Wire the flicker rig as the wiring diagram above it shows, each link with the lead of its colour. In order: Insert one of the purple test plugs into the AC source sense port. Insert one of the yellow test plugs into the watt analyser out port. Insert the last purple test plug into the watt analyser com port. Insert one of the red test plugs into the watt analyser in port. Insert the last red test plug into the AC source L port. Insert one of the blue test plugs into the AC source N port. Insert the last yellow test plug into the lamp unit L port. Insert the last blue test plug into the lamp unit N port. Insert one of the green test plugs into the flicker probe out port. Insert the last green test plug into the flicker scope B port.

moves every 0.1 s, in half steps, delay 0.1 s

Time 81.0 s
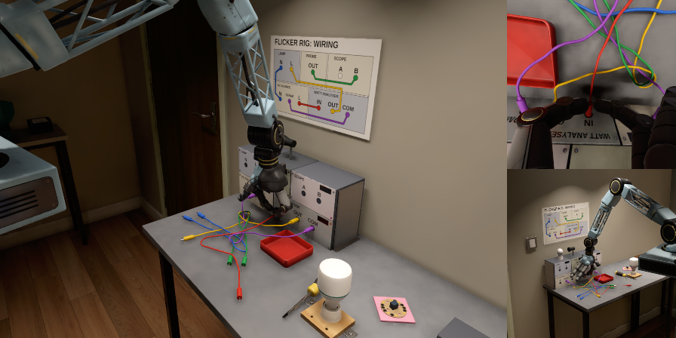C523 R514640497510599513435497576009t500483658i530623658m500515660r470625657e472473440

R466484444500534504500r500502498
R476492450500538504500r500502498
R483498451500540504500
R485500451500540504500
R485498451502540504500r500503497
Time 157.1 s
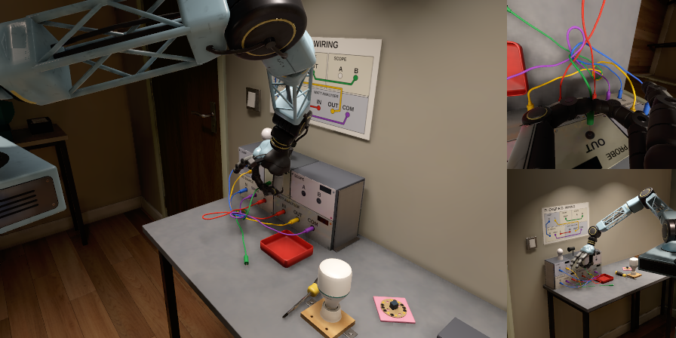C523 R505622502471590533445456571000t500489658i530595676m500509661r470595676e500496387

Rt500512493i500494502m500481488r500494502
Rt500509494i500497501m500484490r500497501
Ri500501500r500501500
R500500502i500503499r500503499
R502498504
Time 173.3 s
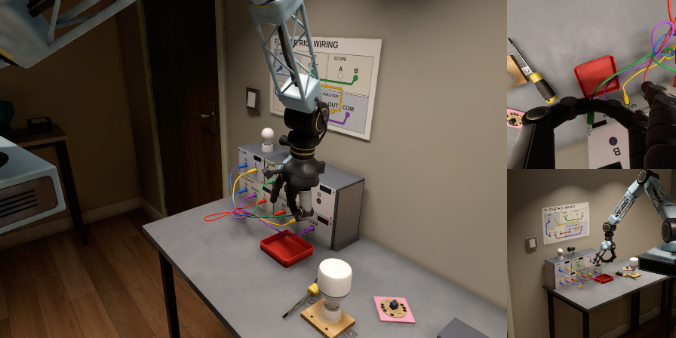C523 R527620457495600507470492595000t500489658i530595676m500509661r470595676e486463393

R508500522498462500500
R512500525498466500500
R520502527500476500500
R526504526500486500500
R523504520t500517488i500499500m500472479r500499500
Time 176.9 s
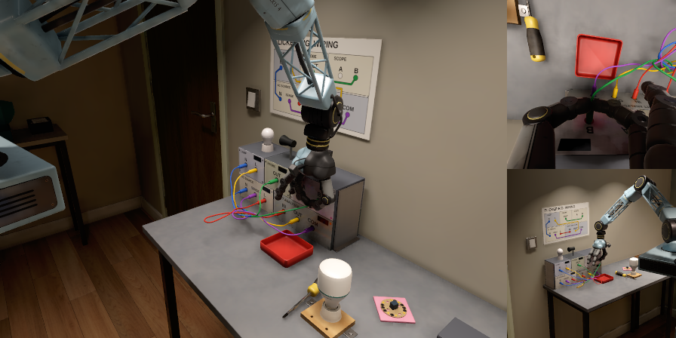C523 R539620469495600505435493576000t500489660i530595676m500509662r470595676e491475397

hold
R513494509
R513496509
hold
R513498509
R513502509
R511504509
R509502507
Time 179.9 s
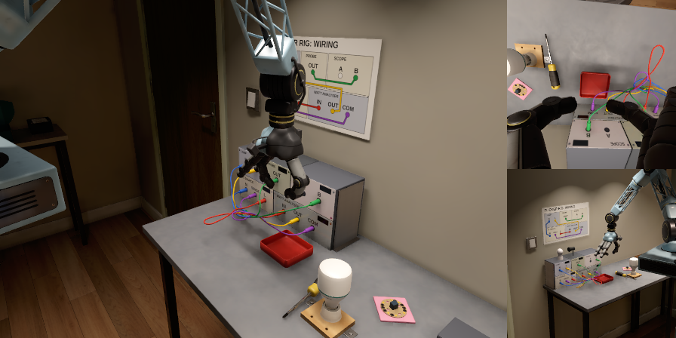C523 R514599450500600502438498579048t500464659i530625657m500535661r470625657e473444386

R458474469496504500500
R472482478
R483488485
hold
hold
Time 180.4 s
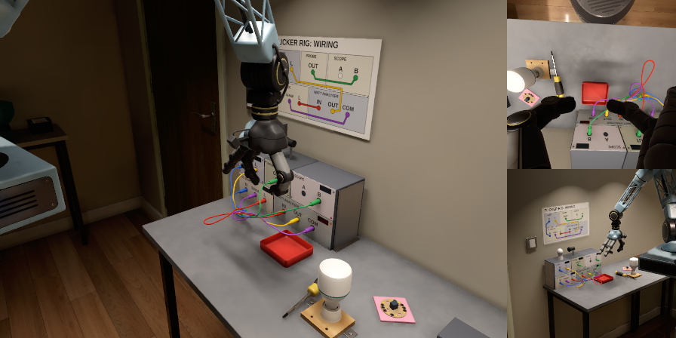C523 R505594443500600501440500580050t500462659i530625657m500535661r470625657e464435384

R500500502
hold
hold
hold
hold
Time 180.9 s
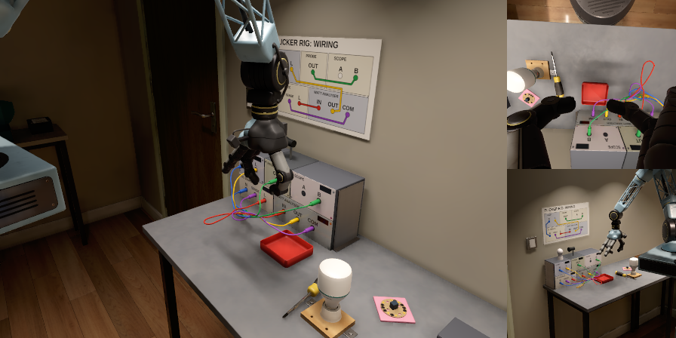C523 R505594444500600500440500580050t500462659i530625657m500535661r470625657e464435384

hold
hold
hold
hold
hold
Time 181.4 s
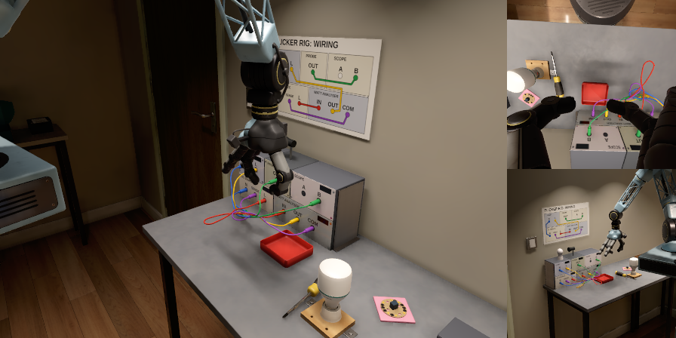C523 R505594444500600500440500580050t500462659i530625657m500535661r470625657e464435384

done
